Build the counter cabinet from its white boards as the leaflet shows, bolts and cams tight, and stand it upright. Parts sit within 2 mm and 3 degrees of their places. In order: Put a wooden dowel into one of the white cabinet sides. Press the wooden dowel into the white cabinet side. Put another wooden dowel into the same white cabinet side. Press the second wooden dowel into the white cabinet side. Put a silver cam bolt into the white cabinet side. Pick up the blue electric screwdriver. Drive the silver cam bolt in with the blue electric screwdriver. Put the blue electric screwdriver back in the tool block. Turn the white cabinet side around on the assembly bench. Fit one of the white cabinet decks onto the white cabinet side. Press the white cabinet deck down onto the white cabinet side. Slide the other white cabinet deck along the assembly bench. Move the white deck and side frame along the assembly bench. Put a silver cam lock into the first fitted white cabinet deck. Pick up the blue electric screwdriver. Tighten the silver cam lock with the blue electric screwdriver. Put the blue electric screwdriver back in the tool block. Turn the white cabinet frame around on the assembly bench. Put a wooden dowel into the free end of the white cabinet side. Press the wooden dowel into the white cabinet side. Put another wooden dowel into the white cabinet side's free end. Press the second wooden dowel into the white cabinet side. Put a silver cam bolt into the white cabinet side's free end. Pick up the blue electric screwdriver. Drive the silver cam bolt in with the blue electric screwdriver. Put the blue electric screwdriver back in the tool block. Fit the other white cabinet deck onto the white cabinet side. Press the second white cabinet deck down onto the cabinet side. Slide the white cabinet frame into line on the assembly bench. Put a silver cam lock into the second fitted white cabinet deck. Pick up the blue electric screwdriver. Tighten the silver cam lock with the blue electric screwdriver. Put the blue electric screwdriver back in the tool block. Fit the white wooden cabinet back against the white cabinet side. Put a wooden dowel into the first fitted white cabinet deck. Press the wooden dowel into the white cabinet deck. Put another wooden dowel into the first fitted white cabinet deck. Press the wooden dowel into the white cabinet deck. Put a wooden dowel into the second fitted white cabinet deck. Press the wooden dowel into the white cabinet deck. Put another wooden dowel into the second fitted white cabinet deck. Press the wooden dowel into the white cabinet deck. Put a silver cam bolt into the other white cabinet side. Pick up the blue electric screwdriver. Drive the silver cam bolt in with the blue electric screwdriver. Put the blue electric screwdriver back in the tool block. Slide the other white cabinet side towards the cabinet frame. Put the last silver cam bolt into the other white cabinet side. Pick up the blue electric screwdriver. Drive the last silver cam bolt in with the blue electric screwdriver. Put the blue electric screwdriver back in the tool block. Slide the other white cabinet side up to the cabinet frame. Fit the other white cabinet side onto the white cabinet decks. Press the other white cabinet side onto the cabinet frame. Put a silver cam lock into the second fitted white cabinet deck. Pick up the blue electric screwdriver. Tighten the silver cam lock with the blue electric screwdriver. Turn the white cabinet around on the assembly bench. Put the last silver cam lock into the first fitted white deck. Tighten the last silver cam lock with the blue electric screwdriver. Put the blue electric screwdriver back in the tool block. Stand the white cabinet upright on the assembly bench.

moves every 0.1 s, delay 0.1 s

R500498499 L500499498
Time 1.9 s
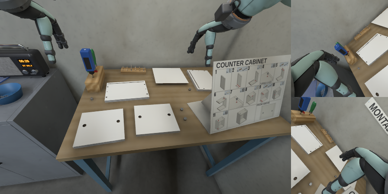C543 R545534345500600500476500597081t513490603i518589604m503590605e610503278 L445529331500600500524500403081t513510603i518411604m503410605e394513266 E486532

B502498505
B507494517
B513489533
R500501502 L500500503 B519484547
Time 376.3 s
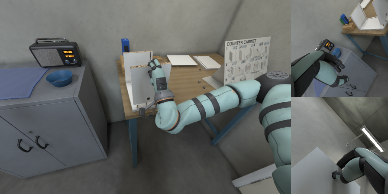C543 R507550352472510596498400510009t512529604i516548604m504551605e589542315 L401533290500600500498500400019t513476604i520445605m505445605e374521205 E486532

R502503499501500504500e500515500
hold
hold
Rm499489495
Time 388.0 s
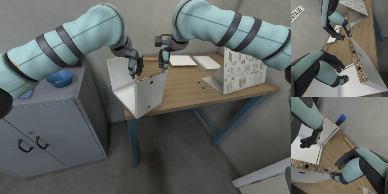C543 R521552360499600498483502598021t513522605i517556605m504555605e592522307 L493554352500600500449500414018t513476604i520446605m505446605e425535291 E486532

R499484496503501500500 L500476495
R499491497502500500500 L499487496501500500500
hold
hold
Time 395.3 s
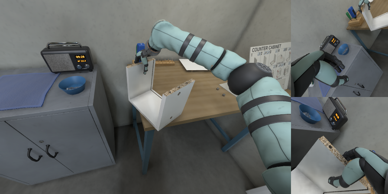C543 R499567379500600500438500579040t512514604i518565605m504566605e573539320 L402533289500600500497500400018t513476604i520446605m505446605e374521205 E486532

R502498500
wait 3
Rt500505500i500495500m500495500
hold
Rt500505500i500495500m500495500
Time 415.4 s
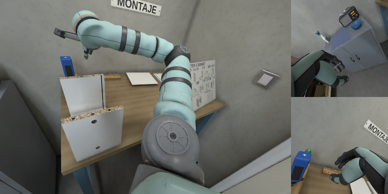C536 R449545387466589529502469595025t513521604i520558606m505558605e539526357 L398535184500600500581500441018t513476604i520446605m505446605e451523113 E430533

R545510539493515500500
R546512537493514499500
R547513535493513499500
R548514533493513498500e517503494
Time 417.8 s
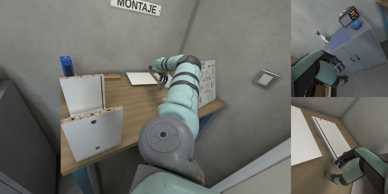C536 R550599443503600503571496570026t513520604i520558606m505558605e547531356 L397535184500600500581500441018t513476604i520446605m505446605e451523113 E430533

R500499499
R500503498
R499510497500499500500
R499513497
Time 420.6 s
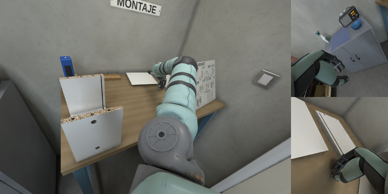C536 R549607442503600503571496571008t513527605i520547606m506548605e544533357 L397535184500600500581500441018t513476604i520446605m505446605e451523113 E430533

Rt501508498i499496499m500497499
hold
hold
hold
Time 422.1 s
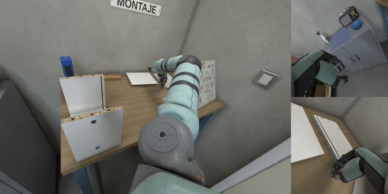C536 R549601442503600503571496571008t513528605i520547606m506548606e547531356 L397535184500600500581500441018t513476604i520446605m505446605e451523113 E430533

R501496499
R501488498498502500500
R501477497497504499500
R502462496497504499500
R502450495497504499500
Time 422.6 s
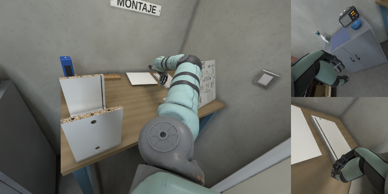C536 R550595442504600500573498568007t513528605i520547606m506548606e548530355 L397535184500600500581500441018t513476604i520446605m505446605e451523113 E430533

R502444495497503499500
R501442497
R500441500501499500500
R499445501503497501500
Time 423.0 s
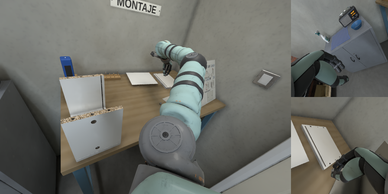C536 R550571441504600496575499566007t513528605i520547606m506548606e549528354 L397535184500600500581500441018t513476604i520446605m505446605e451523113 E430533

R499461502504495501500
R499477503505495501500
R500489502
hold
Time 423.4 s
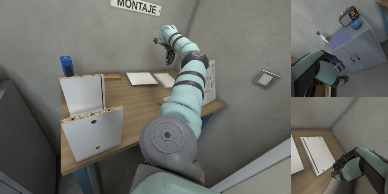C536 R549556442502600502571497570007t513528605i520547606m506548606e550527353 L397535184500600500581500441018t513476604i520446605m505446605e451523113 E430533

hold
hold
hold
B495499503
B487496507
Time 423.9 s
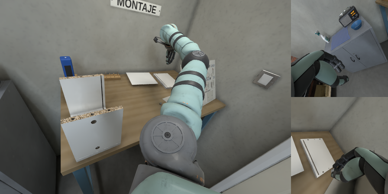C536 R549556442503600502571496570007t513528605i520547606m506548606e551527353 L397535184500600500581500441018t513476604i520446605m505446605e452523113 E430533

B478492511
B469489516
B461487520
B454484524
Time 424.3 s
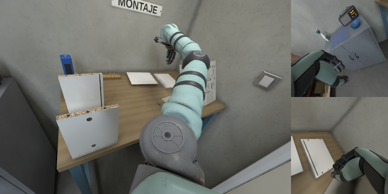C536 R550556442503600503571496570007t513528605i520547606m506548606e553526353 L398535184500600500581500441018t513476604i520446605m505446605e456523112 E430533

B448482527
B443480529
B439479531
B437478533
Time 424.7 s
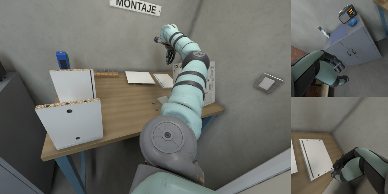C536 R550556442503600503571496570007t513528605i520547606m506548606e553526353 L398535184500600500581500441018t513476604i520446605m505446605e457523112 E430533

B436477533
B436477533
B437478532
B441479531
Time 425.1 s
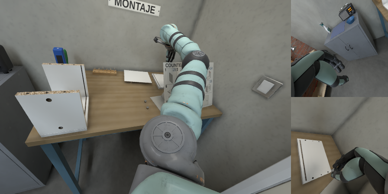C536 R549556442503600503571496570007t513528605i520547606m506548606e552527353 L397535184500600500581500441018t513476604i520446605m505446605e455523112 E430533

B445481528
B450483526
B457485522
B465488518
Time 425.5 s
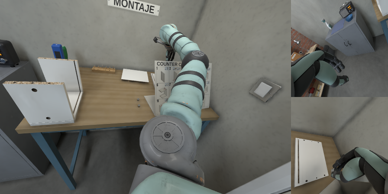C536 R549556442503600503571496570007t513528605i520547606m506548606e550527353 L397535184500600500581500441018t513476604i520446605m505446605e453523113 E430533

B473491514
B481493510
B490496505
hold
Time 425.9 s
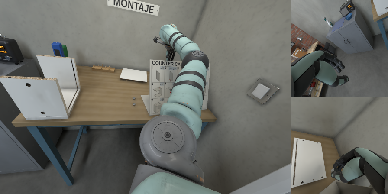C536 R549556442502600503571496570007t513528605i520547606m506548606e549527353 L397535184500600500581500441018t513476604i520446605m505446605e450523113 E430533

hold
hold
hold
hold
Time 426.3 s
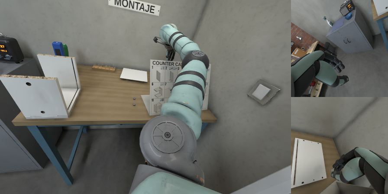C536 R549556442503600502571496570007t513528605i520547606m506548606e551527353 L397535184500600500581499441018t513476604i520446605m505446605e451523113 E430533

Rm499496498
hold
hold
R499497499500499499500
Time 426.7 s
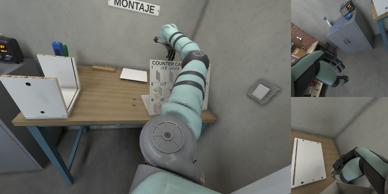C536 R549556442503600503571496570007t513528605i520547606m505548605e550527353 L397535184500600500581500441018t513476604i520446605m505446605e450523113 E430533

R499491498498495496500
R499485496496490492500
R495480494495484488500
R491476491494480485500
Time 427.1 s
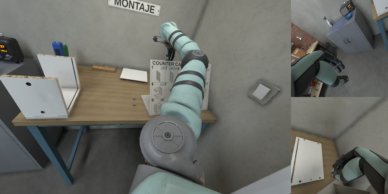C536 R549552441511599499562494578007t513528605i520546606m505548605e550526353 L397535184500600500581500441018t513476604i520446605m505446605e451523113 E430533

R487476486493478484500
R485479482493478484500
R482481479494477485500
R480483477494476486500
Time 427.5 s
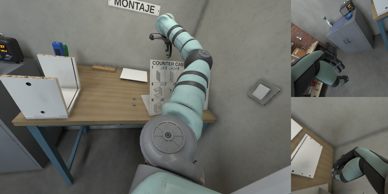C536 R543543435536593497531491595007t513528605i520546606m505548605e554525350 L397535184500600500581500441018t513476604i520446605m505446605e451523113 E430533

R477485474494476487500
R475487471495476487500
R473490468495475488500e512501493
R470492466495475489500e511503494
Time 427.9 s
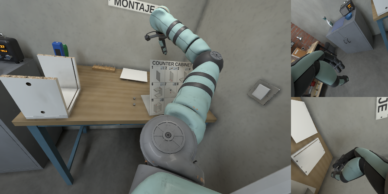C536 R533537424554584508493495600007t513528605i520546606m505548605e560524346 L397535184500600500581500441018t513476604i520446605m505446605e451523113 E430533

R468494464496475489500e508501495
R466496461496474490500e507500495
R464499459496473491500e505501497
R462501458497474491500e502501499
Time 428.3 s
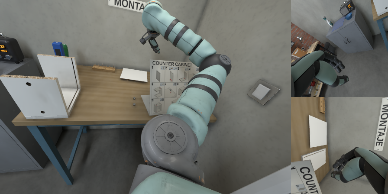C536 R519535409561575527455505589007t513528605i520546606m505548605e564525344 L397535184500600500581500441018t513476604i520446605m505446605e451523113 E430533

R460504457498474492500e499501501
R459507456498474493500e496501503
R459509456499475493500e493501506
R460511457500476494500
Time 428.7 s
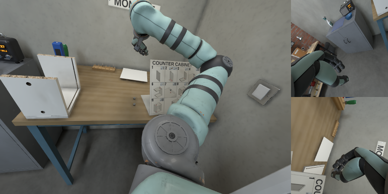C536 R501537392555567549425514565007t513528605i520546606m505548605e563525345 L397535184500600500581500441018t513476604i520446605m505446605e451523113 E430533

R460513459500477495500
R460515460501478495500
R459518460502479496500
R459520460503480496500
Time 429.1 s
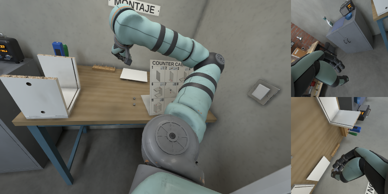C536 R483542375541561568409520537007t513528605i520546606m505548605e555524350 L397535184500600500581500441018t513476604i520446605m505446605e451523113 E430533

R459521461504480496500
R460522463505481497500
R460525465506482497500
R460527466506483496500
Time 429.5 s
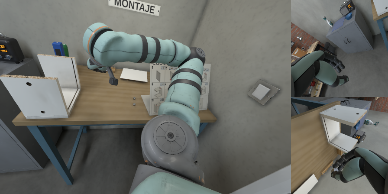C536 R464552359523552582404524511007t513528605i520546606m505548605e538525357 L397535184500600500581500441018t513476604i520446605m505446605e451523113 E430533

R461528467507484496500e444511512
R461529469509485496500e441513507
R461531471510486496500
R461533472510486496500
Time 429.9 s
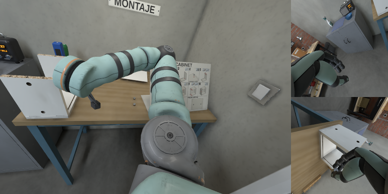C536 R446564346505540592405531492007t513528605i520546606m505548605e512531360 L398535184500600500581500441018t513476604i520446605m505446605e451523113 E430533

R462535475511487496500t500506498m500498499
R462536478512489495500
R462538481512490494500
R462540485513490494500
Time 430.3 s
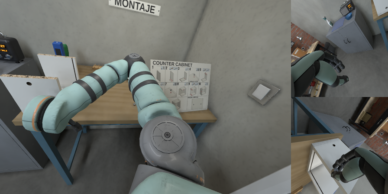C536 R428580335491524597410540482007t512527604i520546606m505548605e489545356 L398535184500600500581500441018t513476604i520446605m505446605e451523113 E430533

R462542492513491494500
R464541500513493494500e474524483
R473531511511495495500e485512489
R483519518507497497500
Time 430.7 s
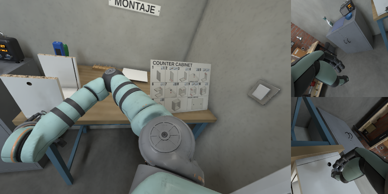C536 R411597333482506598417552481007t512527604i520546606m505548605e478556349 L398535184500600500581500441018t513476604i520446605m505446605e452523113 E430533

R493509514503498498500
hold
R501498502
hold
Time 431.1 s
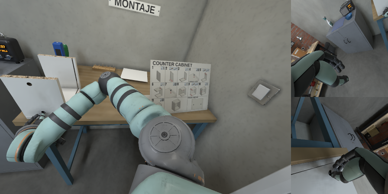C536 R408601337479501598418555482007t512527604i520546606m505548605e478556349 L398535184500600500581500441018t513476604i520446605m505446605e452523113 E430533

hold
hold
R502499501
R502499502
hold
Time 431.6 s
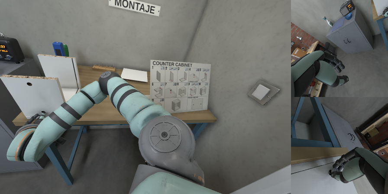C536 R408601338479502598418555482007t512527604i520546606m505548605e478556350 L398535184500600500581500441018t513476604i520446605m505446605e452523113 E430533

hold
hold
R502499501
R502499503
R502499503
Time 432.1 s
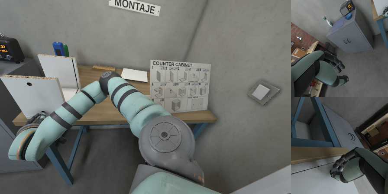C536 R408601339479502598418555482007t512527604i520546606m505548605e479556350 L398535184500600500581500441018t513476604i520446605m505446605e452523113 E430533

R501499503
R500499503
R500498504
R501498503
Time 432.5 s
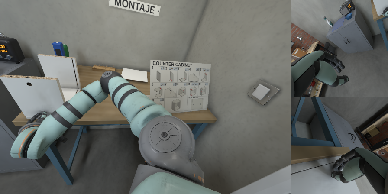C536 R408601340479502598418555482007t512527604i520546606m505548605e479556350 L398535184500600500581500441018t513476604i520446605m505446605e452523113 E430533

R501499502
R501499503
hold
hold
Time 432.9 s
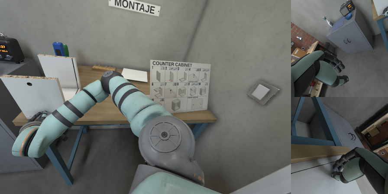C536 R408601341479502598418555482008t512527604i521546606m505548605e479556351 L398535184500600500581500441018t513476604i520446605m505446605e452523114 E430533

Rt501505499i500497499
Rt500502500i500499500m500499500
Rt500499500i500501500m500501500
R501499502i499502500m500502500
Rt500498500i500502500m500502500
Rt500497500i500503500m500503500
Rt500493500i500507500m500506500
Rt501489500i500511500m500508500
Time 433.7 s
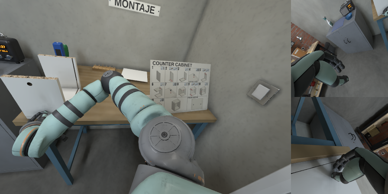C536 R407601341479502598418555482012t512526604i520549606m505551605e479556351 L398535184500600500581500441018t513476604i520446605m505446605e451523114 E430533

Rt501489500
Rt501490500i500506499
Rt501493500
hold
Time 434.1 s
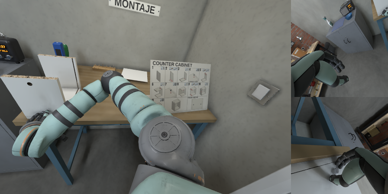C536 R408601341479502598418555482030t513516604i520558605m505558605e480556351 L398535184500600500581500441018t513476604i520446605m505446605e452523114 E430533

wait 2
Rt500499501
hold
R501498500t500500501
R502498496t500501501
R504499489
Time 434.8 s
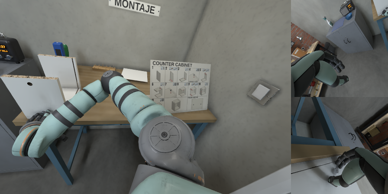C536 R408601340479501598418555482032t513514605i520559605m505558605e479556351 L398535184500600500581500441018t513476604i520446605m505446605e452523113 E430533

R505499481t500504500
R507495476t500505500
R514480478498501501500e495497497
R521463482495502502500e502486503
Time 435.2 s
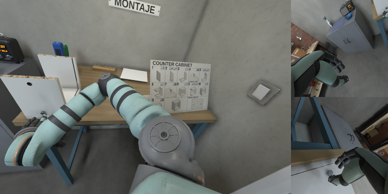C536 R410600332479502598418555481028t513518605i520559605m505558605e477557349 L398535184500600500581500441018t513476604i520446605m505446605e452523113 E430533

R524451493492504503500e511477509
R524446504490505504500t499501499e519470512
R524445511488506504500
R523445515486507504500
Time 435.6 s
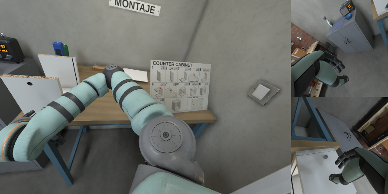C536 R420580330484514598415548479026t513520605i520559605m505558605e485545354 L398535184500600500581500441018t513476604i520446605m505446605e452523113 E430533

R522445518486509504500
R521446520485510504500
R521446523484511504500
R521447526484512504500
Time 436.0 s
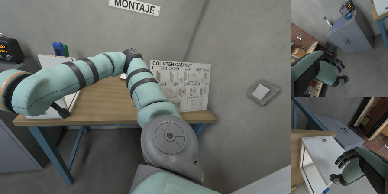C536 R429557338495535593410539480026t512520604i520559605m505558605e501530358 L398535184500600500581500441018t513476604i520446605m505446605e451523113 E430533

R521449529483513504500
R519451531482515505500
R518454534482518505500
R517458537482520505500
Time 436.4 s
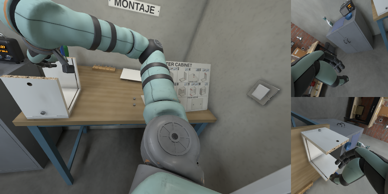C536 R438537350510559580405528491026t512520604i520559605m505558605e513523358 L397535184500600500581500441018t513476604i520446605m505446605e451523113 E430533

R514464537483521505500
R512471537484522505500
R510478537486522504500
R508485536487523505500
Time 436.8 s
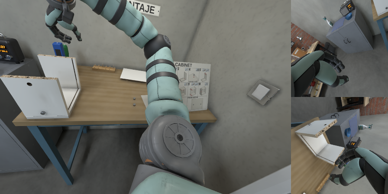C536 R444523366527579555404522516026t512520604i520559605m505558605e514519356 L397535184500600500581500441018t513476604i520446605m505446605e451523113 E430533

R505492534489525506500
R503497532490525506500
R501503531492526506500
R500508529494526507500
